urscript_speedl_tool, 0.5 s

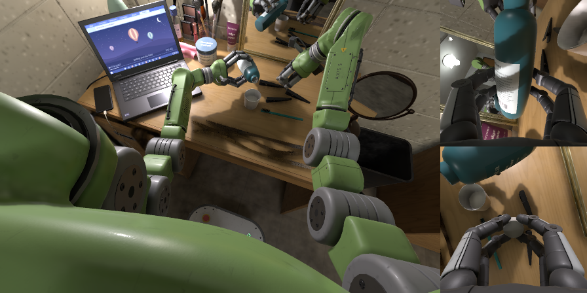R 240 531 528, -33 91 25, 57 -2 82, 8, tips 19 -12 145, 18 13 145, -18 13 145, -18 -12 145. L 105 539 598, 94 6 33, 6 94 -32, 50, tips 19 34 146, 18 -33 146, -18 -35 146, -18 35 146. Camera 637, 0 91 42, 100 0 0

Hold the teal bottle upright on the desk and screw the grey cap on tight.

speedl(in_tool([0.053, -0.009, -0.084, 0.12, -0.27, -1.29]), a=5) # right
rq_move(254) # right
set_thumb([0.000, 0.000, 0.000]) # right
set_index([0.000, 0.000, 0.000]) # right
set_middle([0.000, 0.000, 0.000]) # right
set_ring([0.000, 0.000, -0.002]) # right
speedl(in_tool([0.031, -0.005, -0.013, -0.11, 0.00, -0.60]), a=5) # left
rq_move(183) # left
set_thumb([0.000, 0.000, 0.000]) # left
set_index([0.000, 0.000, 0.000]) # left
set_middle([0.000, 0.000, 0.000]) # left
set_ring([0.000, 0.000, 0.000]) # left
